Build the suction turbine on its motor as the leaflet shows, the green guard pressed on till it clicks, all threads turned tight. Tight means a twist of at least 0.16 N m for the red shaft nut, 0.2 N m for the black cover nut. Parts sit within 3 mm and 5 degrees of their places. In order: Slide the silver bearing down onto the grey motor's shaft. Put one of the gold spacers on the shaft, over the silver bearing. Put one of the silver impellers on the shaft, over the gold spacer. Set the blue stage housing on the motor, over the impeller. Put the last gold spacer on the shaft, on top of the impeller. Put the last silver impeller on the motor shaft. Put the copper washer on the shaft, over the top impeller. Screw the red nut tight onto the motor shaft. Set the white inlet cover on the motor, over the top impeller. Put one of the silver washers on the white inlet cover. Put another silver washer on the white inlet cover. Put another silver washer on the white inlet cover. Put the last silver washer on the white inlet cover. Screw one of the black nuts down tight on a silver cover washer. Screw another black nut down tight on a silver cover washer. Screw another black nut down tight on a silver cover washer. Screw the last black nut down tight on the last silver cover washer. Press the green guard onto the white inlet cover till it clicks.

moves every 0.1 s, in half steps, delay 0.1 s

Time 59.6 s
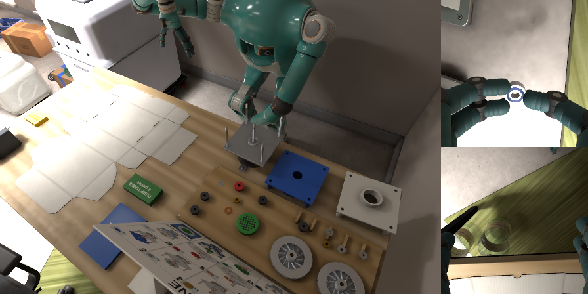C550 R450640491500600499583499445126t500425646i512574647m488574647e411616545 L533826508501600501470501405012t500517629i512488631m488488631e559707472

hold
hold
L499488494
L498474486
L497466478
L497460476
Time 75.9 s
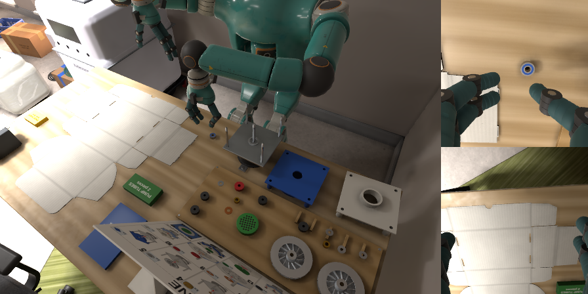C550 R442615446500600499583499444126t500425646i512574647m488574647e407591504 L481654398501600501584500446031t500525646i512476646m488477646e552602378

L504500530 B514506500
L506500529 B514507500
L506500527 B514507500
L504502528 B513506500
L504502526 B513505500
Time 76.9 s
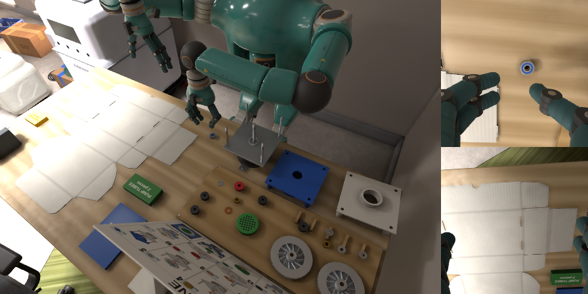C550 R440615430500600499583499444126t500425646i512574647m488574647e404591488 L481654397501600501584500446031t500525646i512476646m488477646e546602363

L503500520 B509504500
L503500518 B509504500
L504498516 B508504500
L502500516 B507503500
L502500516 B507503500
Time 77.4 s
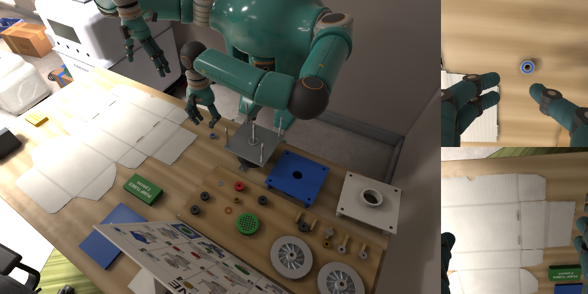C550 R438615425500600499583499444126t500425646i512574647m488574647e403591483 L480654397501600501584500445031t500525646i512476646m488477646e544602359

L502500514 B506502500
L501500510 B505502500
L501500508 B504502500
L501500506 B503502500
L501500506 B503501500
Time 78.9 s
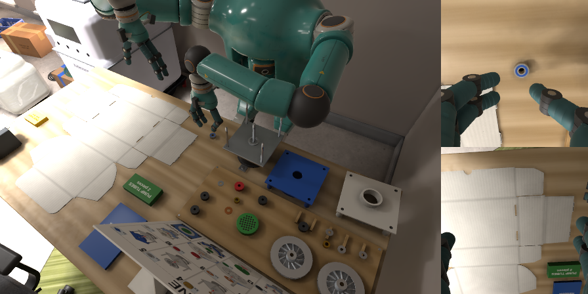C550 R438615421500600499583499444126t500425646i512574647m488574647e403591479 L483658397501600501575500434031t500525646i512476646m488477646e543604354

L516536496500518500500
L508532499500510500500
L502528500
L500520500
L500514500
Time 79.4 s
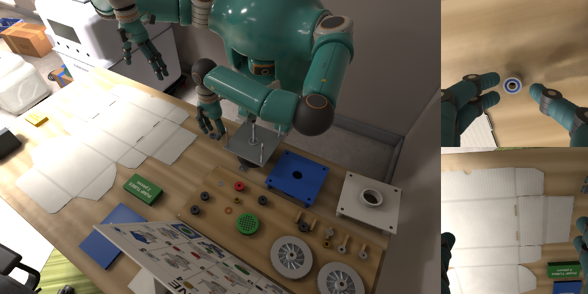C550 R438615421500600499583499444126t500425646i512574647m488574647e403591479 L486666396501600501567500426031t500525646i512476646m488477646e547609353

L500510500
L500508500
hold
hold
Lt500495500i500504500m500504500
hold
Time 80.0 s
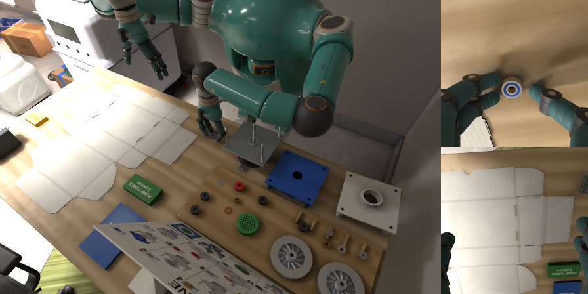C550 R438615421500600499583499444126t500425646i512574647m488574647e403591479 L486668396501600501567500426031t500525645i512477646m488477646e547610353

L498502500t500495500
Lt500495500i500504501m500504501
Lt500495500i500504501
Lt500495500i500505500m500504500
Lt500495500i500506500m500506500
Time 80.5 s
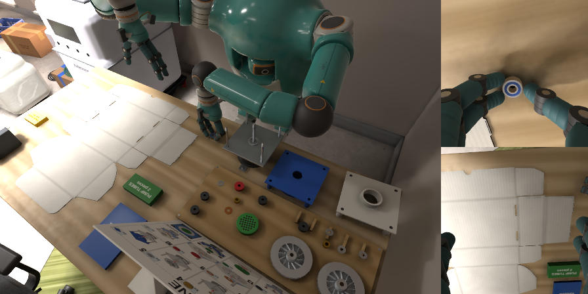C550 R438615421500600499583499444126t500425646i512574647m488574647e403591479 L486668396501600501567500426018t500518646i512482647m488482647e546610353

Lt500495500i500506500
Lt500499500i500501500m500505500
Lt500496498i500503498m500502499
Lt500491496i500507497m500505497
Lt500486494i500511496m500508496
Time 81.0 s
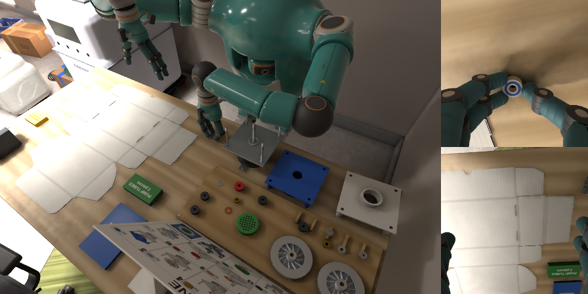C550 R438615421500600499583499444126t500425646i512574647m488574647e403591479 L486668396501600501567500426013t500516646i512485647m488486647e547610353

Lm500509496
Lm500508497
hold
hold
L500490500
L502476500
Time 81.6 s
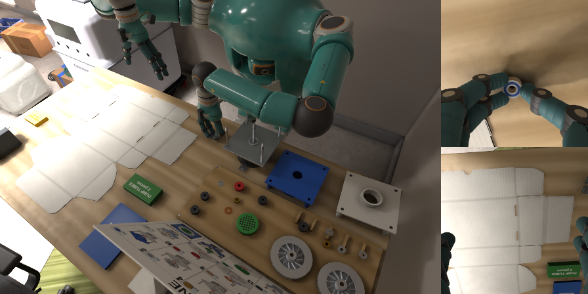C550 R438615421500600499583499444126t500425646i512574647m488574647e403591479 L486668396501600502567500426011t500514645i512486646m488487646e547611353

L504452497500498500500
L506432497500494500500
L509416495500492500500e506448499
L513406490500490500500e514440498
L520404487500488500500
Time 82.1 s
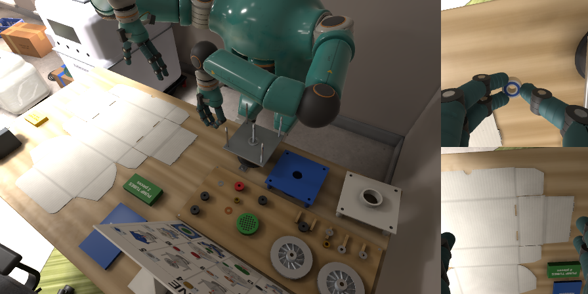C550 R438615421500600499583499444126t500425646i512574647m488574647e403591479 L487651395501600501570500429011t500514645i512486647m488487646e548602352

L530410482500488498500
L542420472500486498500e546444496
L554432464500486500500e568438494
L567454456500488500500e585460490
L576474451500490498500
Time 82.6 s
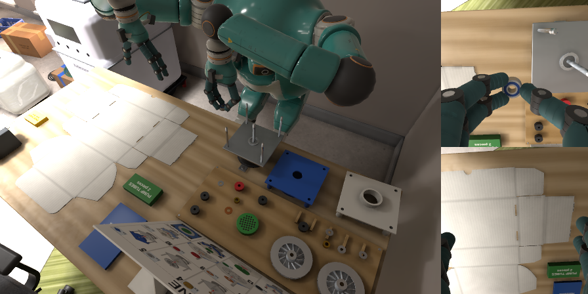C550 R438615421500600499583499444126t500425646i512574647m488574647e403591479 L498628387500600501579500438011t500514645i512486647m488487646e559586351

L578490451502490498500
L572498453500490500500
L557504464500494500500
L537504477
L516502488500498498500
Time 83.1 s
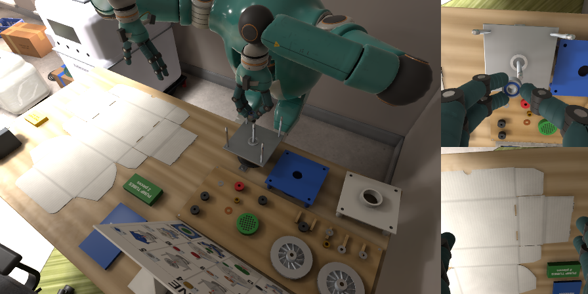C550 R438615421500600499583499444126t500425646i512574647m488574647e403591479 L517627375500600502583501444011t500514645i512486647m488487646e583586349

hold
L500500500
hold
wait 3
L498500502
hold
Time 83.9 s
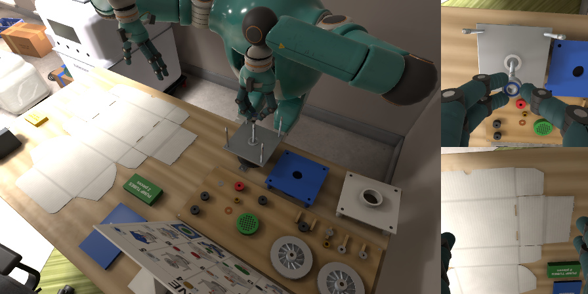C550 R438615421500600499583499444126t500425646i512574647m488574647e403591479 L518627374501600501584500445011t500514645i512486647m488487646e586586349

hold
hold
L500512498504500499500t500482492i500516493m500512495
L500524498506500499500t500479490i500519492m500515494
L502524498504500499500t500479489m500516493
L500518500
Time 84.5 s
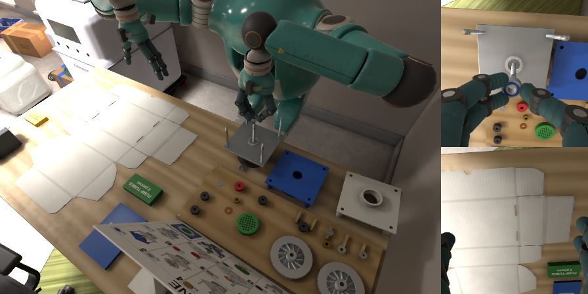C550 R438615421500600499583499444126t500425646i512574647m488574647e403591479 L518629375501600504584501445009t500513645i512486646m488487646e586588349

L500514500
L500510500500498500500
L500506500500482500500e502496502
L500506500500460500500
L502506502500436500500
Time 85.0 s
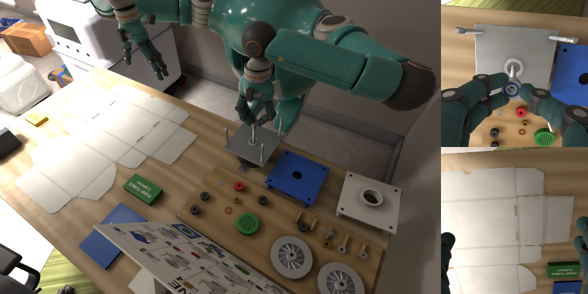C550 R438615421500600499583499444126t500425646i512574647m488574647e403591479 L518633375501600504587501450009t500513644i512486646m488487646e587589349

L502506502502416500500
L501506504502400500500e511486505
L501506504500400500500
L500506502500436500500
hold
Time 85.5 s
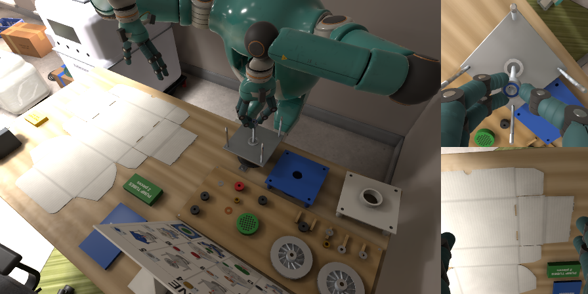C550 R438615421500600499583499444126t500425646i512574647m488574647e403591479 L518633375499600504597500525009t500513644i512486646m488487646e589586350

hold
L500504500500498500500
Lt500481490i500519491
hold
L500504500500508500500
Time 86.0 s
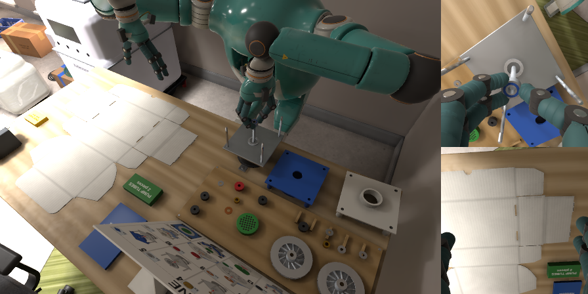C550 R438615421500600499583499444126t500425646i512574647m488574647e403591479 L518634375498600504594500535009t500513644i512486646m488487646e589586350

L500506500500542500500
L500508500500580500500e495512497
L500510498500598498500e489514495
L500508498500602498500e489514495
L498508498500604500500e487516496
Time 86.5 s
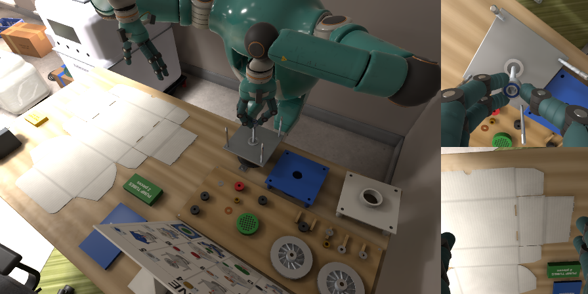C550 R438615421500600499583499444126t500425646i512574647m488574647e403591478 L518634375500600504599501486009t500513644i512487646m488488645e588587349

L498508498500602500500e487516496
L500508498500602498500e487514496
L498508500500596498500
L500506500500562500500
hold
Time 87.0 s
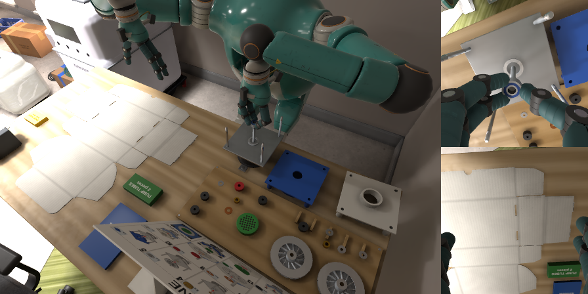C550 R438615421500600499583499444126t500425646i512574647m488574647e403591479 L518634374503600504548502412009t500513644i512487646m488488645e585591348

hold
hold
L502508500502462498500t500474486i500523489m500520491
L502512502502422498500t500473485i500524488
L502512502500406500500m500521490
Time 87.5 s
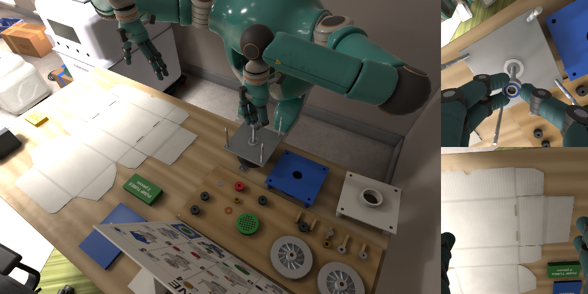C550 R438615421500600499583499444126t500425646i512574647m488574647e403591479 L518635374502600504549502413008t500513644i512487646m488488645e585591348

L502512502500404500500t500473485e511488505
L503512504502404498500e513484504
L503510504502404500500
L503510504500404500500
L501510504502404498500
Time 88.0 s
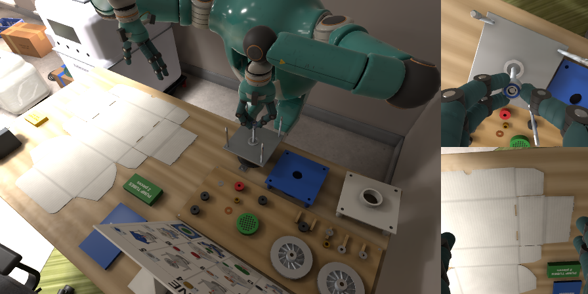C550 R438615421500600499583499444126t500425646i512574647m488574647e403591479 L518635375500600504599501484008t500513644i512487645m488488645e588588349

L501510504502404500500
L501510504502404500500e507486505
L499510504502404500500
L498510502500410500500
L498510502500442498500
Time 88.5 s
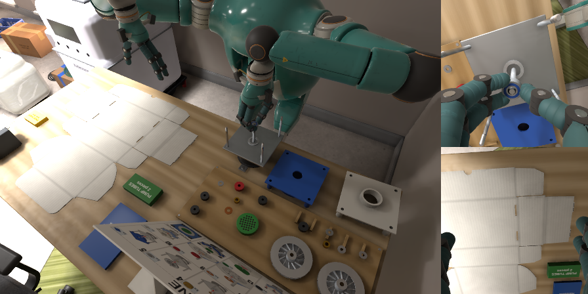C550 R438615421500600499583499444126t500425646i512574647m488574647e403591478 L518636375498600503574500567008t500513644i512487645m488488645e590585350

hold
L500508502502496500500
hold
hold
L500504500
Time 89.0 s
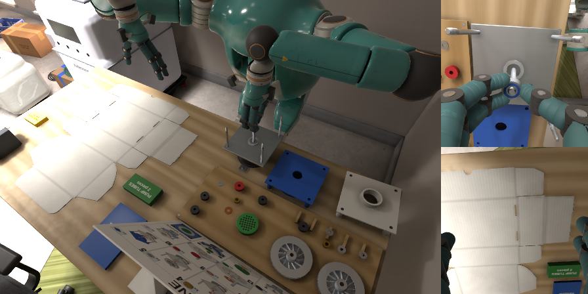C550 R438615421500600499583499444126t500425646i512574647m488574647e403591478 L518636375498600502554500584008t500513644i512487645m488488645e590584350

L500502500t500479490i500518492m500516493
Lt500493497i500506498m500506498
Lt500501500i500499500m500499500
Lt500502500i500498500m500498500
L500502502t500503500i500497500m500497500
Lt500503500i500497500m500497500
Lm500497500
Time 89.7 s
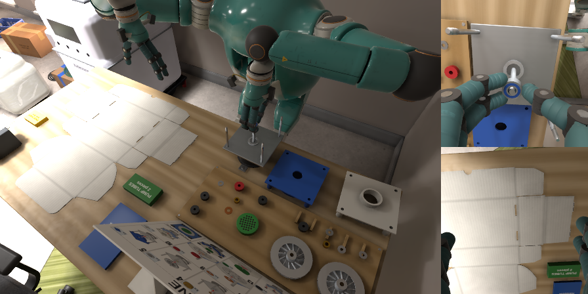C550 R438615421500600499583499444126t500425646i512574647m488574647e403591478 L518636375498600502554499584014t500516645i512484646m488485646e590584350

hold
hold
Lt500501500i500499500m500499500
L500496500t500502500i500498500m500498500
L498488500499500496500t500502501m500498501
L498482500499502494500t500502501i500498501
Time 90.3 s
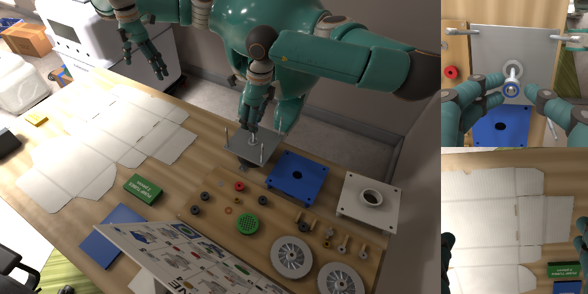C550 R438615421500600499583499444126t500425646i512574647m488574647e403591478 L518636376498600502555499584021t500520645i512481646m488481646e590584350

L503482506
L508486513t500501500m500499500
L512492516
L512500514
L507502509
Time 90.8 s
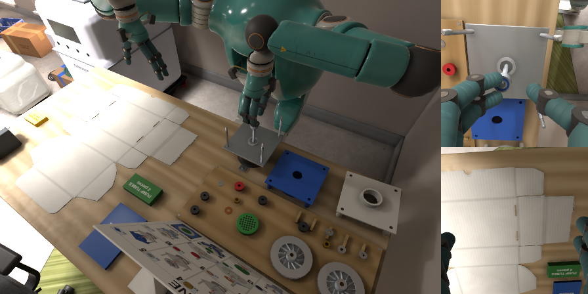C550 R438615421500600499583499444126t500425646i512574647m488574647e403591478 L520632378500600502555498583025t500521645i512479647m488480647e588582351

hold
hold
hold
L500508500
L500514500
L500516500
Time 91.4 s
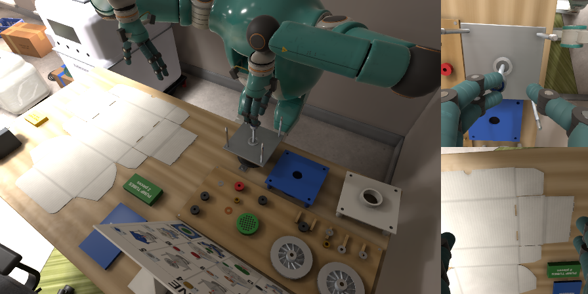C550 R438615421500600499583499444126t500425646i512574647m488574647e403591478 L520633379500600502555498583024t500521645i512480646m488480646e589582351

L500522502500500498500
L500526502
L500528502m500498502
L502528502i500497502m500497503
Lm500496503
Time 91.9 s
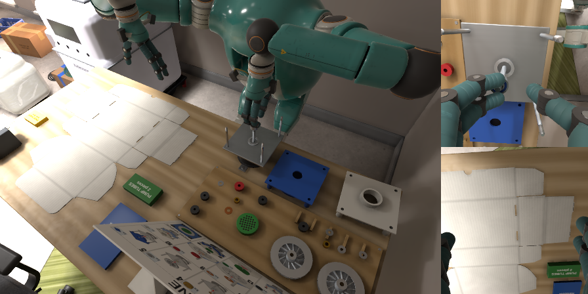C550 R438615421500600499583499444126t500425646i512574647m488574647e403591478 L520635379500600500555500584022t500521645i512482645m488482645e589583350

Li500496502
Lm500495503
Li500495503
L502526502m500494503
L500534502i500495503m500494503
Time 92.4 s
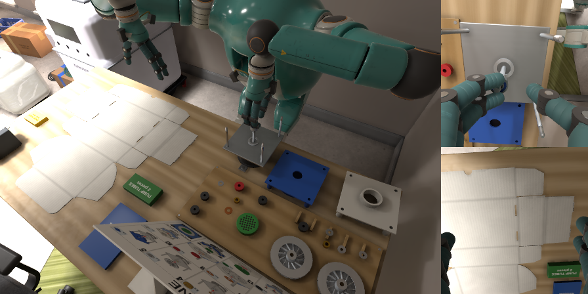C550 R438615421500600499583499444126t500425646i512574647m488574647e403591478 L520636379500600500555500583023t500521645i512481646m488482646e589584350

L500536502i500495503m500494503
L502538502i500494503m500493503
L500538502m500493503
L500536500
L500536500m500493503
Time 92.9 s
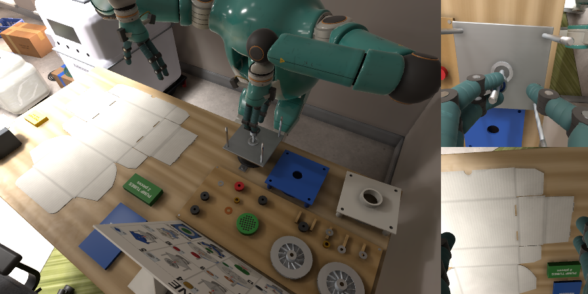C550 R438615421500600499583499444126t500425646i512574647m488574647e403591478 L520641379500600500555500584024t500521645i512480646m488481646e589586350

L500538500i500494503m500492503
L500538500i500493503
L500536500e499512496
L500536500m500492503e500506498
L500536500e497514496
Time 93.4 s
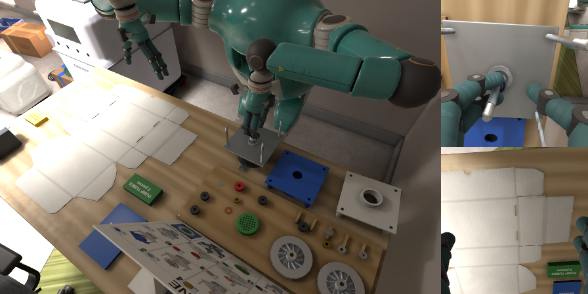C550 R438615421500600499583499444126t500425646i512574647m488574647e403591479 L520646379500600500555500584024t500521645i512481647m488481646e589588349

L500536500m500491503e495516497
L500536500i500492502e497516496
hold
hold
Lm500491504
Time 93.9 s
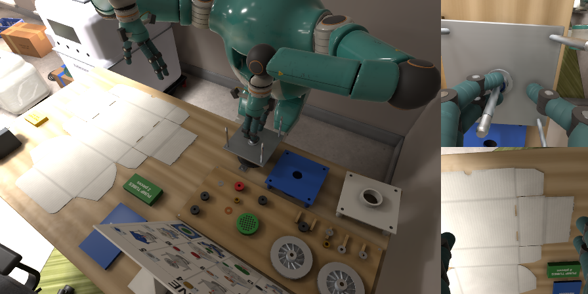C550 R438615422500600499583499444126t500425646i512574647m488574647e403591479 L520649379500600499555501584024t500521645i512481646m488480646e589589349

Li500491503
L500524502m500490504
L500510502
L500492500
L500458498
L500424500i500501500m500498501
L500410502i500506498m500506498
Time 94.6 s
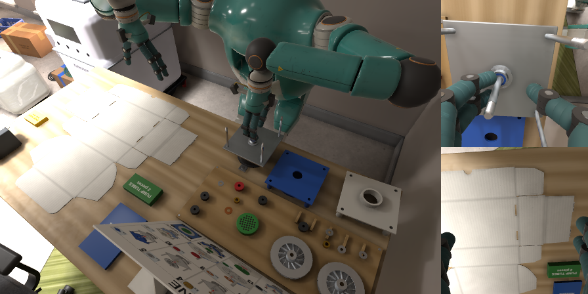C550 R437615421500600499583499444126t500425646i512574647m488574647e403591479 L520643379501600501555498583032t500521645i512472649m488471650e589587349

L500414500m500508497
L500434498i500505498
L500458500
L500480500i500501500
L500494500
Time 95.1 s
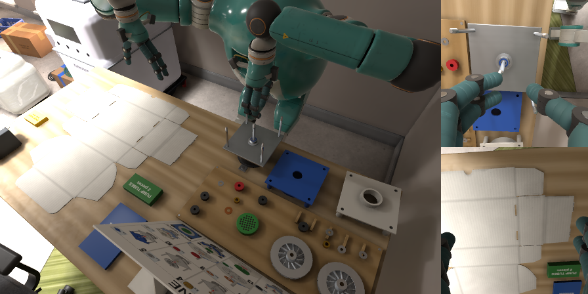C550 R438615421500600499583499444126t500425646i512574647m488574647e403591479 L520625379501600502555498583025t500521645i512479646m488479647e588580351

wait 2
Lt500503501i500498501m500498501
Lt500516505i500485504m500485504
Lt500533505i500467504m500467504
Lt500541501i500459500m500459500
Lt500535496i500462496m500462496
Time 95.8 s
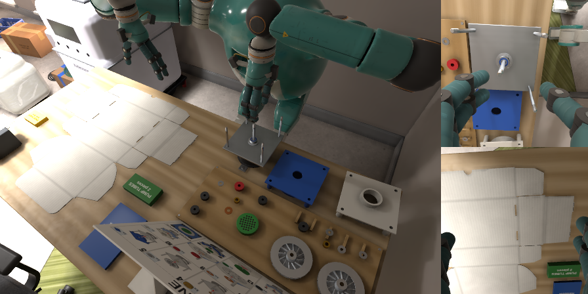C550 R438615421500600499583499444126t500425646i512574647m488574647e403591479 L520624379501600502555498583071t500545651i512457651m488457652e588579351

Lt500523494
Lt500512496
hold
hold
L497500494500506500500t500496500i500503499m500503499e502494502
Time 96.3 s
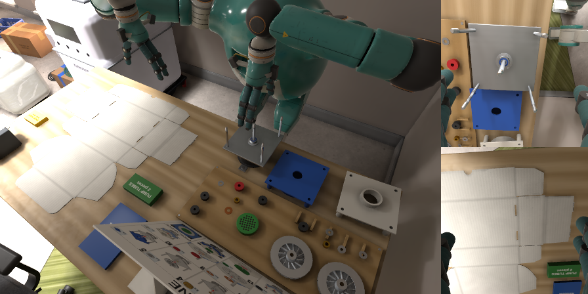C550 R438615421500600499583499444126t500425646i512574647m488574647e403591479 L520624379501600502555498583126t500575645i512427647m488427647e588579351

L494500487500514500500t500487500i500511499m500511499
L493502479500516500500t500488500i500511499m500511499
L490504471500518500500t500490500i500511500m500511500
L487502463500522500500t500493500i500512500m500512500
L484504456500524500500t500495500i500513500m500512500
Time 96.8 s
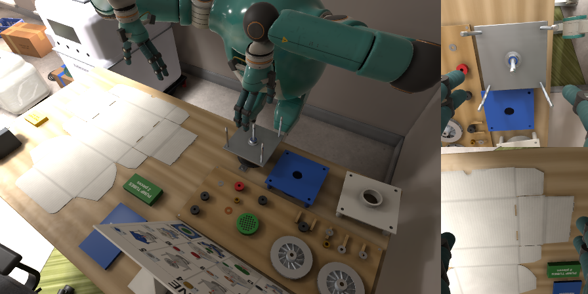C550 R438615421500600499583499444126t500425646i512574647m488574647e403591479 L518625374501600502566498575103t500561646i512441647m488441647e588580351

L481504450498524500500t500495500i500512500m500511500
L481504448498526500500t500494499i500512495m500512496
L481504448500528500500t500493500i500512491m500512492
L481504448500528500500t500492500i500514485m500513486
L481506450500530500500t500491498i500512489m500512488
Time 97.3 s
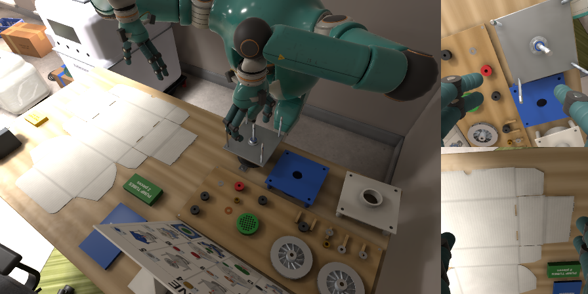C550 R438615421500600499583499444126t500425646i512574647m488574647e403591479 L513626360501600502583498556073t500551646i512462640m488461641e585584350

L481510450498530500500t500490493i500511493m500511492
L481518452498530500500t500490490i500510498m500510497
L484526456500532500500t500489487i500506499m500506499
L486534460500530500500t500489490i500505500m500505500e494514497
L487542465498530502500t500491494m500504500
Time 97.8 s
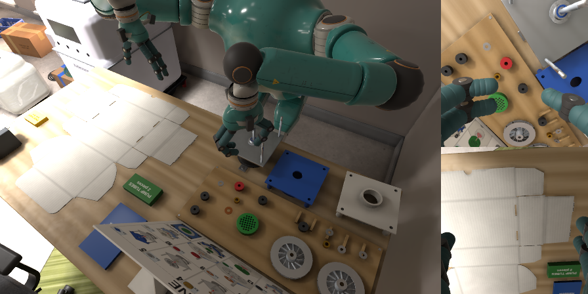C550 R438615421500600499583499444126t500425646i512574647m488574647e403591479 L508631347501600502596498529040t500534633i512477631m488476631e580588348

L488546471498530502500t500493498
L490548475500530500500t500495500
L491550477500528500500t500496500
L491550477498526500500t500494499i500503499m500503499
L493550481498524500500t500497500i500501500m500501500
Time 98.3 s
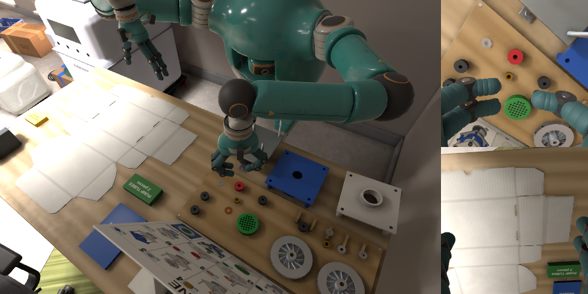C550 R438615421500600499583499444126t500425646i512574647m488574647e403591479 L505644339501600502600499502028t500524630i512479631m488479631e578594347

L493550481500524500500t500496499i500503499m500503499
L494550483500522500500t500500501i500499500m500499500
L494548485500520500500
L496540488500516500500t500501500
L497532494500512500500e500508500
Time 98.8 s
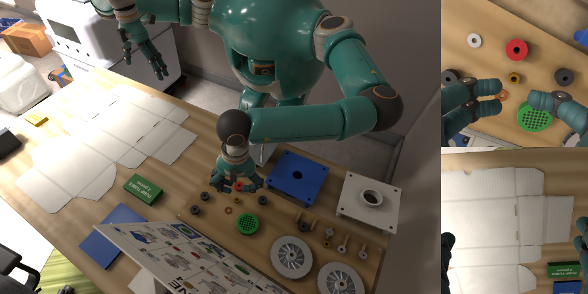C550 R438615421500600499583499444126t500425646i512574647m488574647e403591479 L504658335501600502598499481024t500521630i512480630m488480630e576601346

L499524496
L499514496498502500500
L500508498
hold
hold
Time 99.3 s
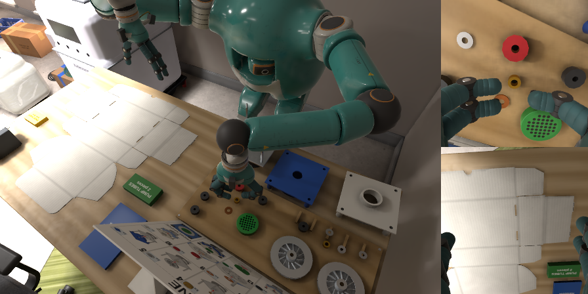C550 R438615421500600499583499444126t500425646i512574647m488574647e403591479 L503663334501600501597499477024t500522629i512480630m488480630e576603346

L500512500500510502500
L498526500500518502500
L500530500500512500500
L500526500
L500520500
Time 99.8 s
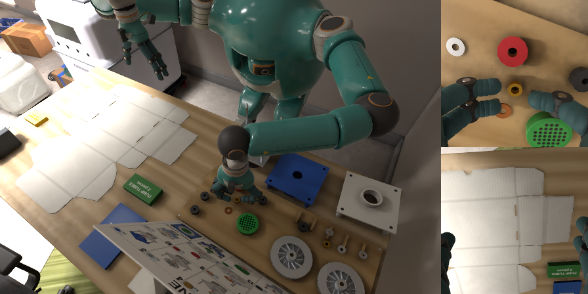C550 R438615421500600499583499444126t500425646i512574647m488574647e403591479 L503668334501600501595500469024t500522629i512480630m488480630e576605346

L500516500t500495500i500504500m500504500
L500510500i500505500m500505500
L500504500t500495500
Lt500497500i500505500m500505500
Lt500498500i500505500m500505500
